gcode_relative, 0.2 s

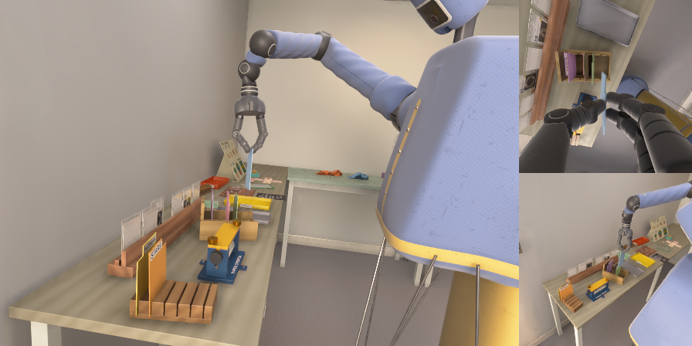R 608 -153 337, -12 5 -99, -90 -44 9, 0, tips 0 -10 176, 15 9 178, -15 9 178. Camera 299 844 428, 25 -95 -17, -96 -27 9

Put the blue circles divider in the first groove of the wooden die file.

G91 G1 X-0.6 Y-36.5 Z-15.1 A0.0 B-0.2 C0.7 S0.0
